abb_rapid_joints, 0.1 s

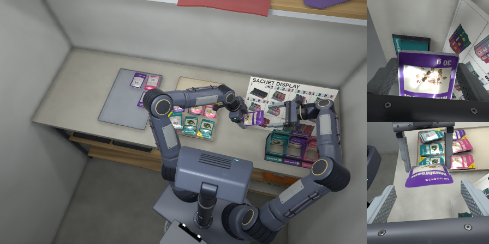R joints -1 43 10 67 30 88 74, 504 -19 274, -34 78 -52, 92 40 0, 90. L joints 17 20 34 106 -8 43 -49, 461 80 210, 21 -48 -85, 92 40 0, 79. Torso joints 533. Base. Camera -139 -43 1305, 34 30 -89, 57 -82 -5
T_ROB_R: MoveAbsJ [-1.4,42.5,9.8,67.4,30.5,87.8,74.5], vmax, fine, tool0;
T_ROB_R: g_MoveTo 89.5;
T_ROB_L: MoveAbsJ [16.5,19.8,34.3,106.4,-7.8,43.0,-49.0], vmax, fine, tool0;
T_ROB_L: g_MoveTo 79.2;
Set_torso [533.0];
Set_base [0.0,0.0,0.0];

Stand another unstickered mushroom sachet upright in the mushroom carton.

T_ROB_R: MoveAbsJ [-1.6,42.5,9.8,67.8,30.5,87.4,74.4], vmax, fine, tool0;
T_ROB_L: MoveAbsJ [16.4,19.8,34.2,106.3,-7.9,43.1,-48.9], vmax, fine, tool0;
T_ROB_L: g_MoveTo 74.2;
